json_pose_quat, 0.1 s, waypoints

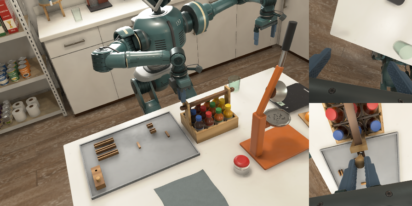R 444 -162 969, 0 0 -100, 99 -16 0, 16. L 345 443 999, 0 0 -100, 0 -100 0, 110. Base. Camera 1293 -668 1720, -73 32 -61, 50 85 -15
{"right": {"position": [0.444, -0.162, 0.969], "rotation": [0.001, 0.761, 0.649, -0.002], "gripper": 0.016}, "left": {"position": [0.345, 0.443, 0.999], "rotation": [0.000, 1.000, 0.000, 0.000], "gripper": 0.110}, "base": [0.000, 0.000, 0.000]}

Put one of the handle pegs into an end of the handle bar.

{"right": {"position": [0.445, -0.163, 0.951], "rotation": [-0.002, 0.761, 0.649, -0.003], "gripper": 0.000}, "base": [0.000, 0.000, 0.001]}
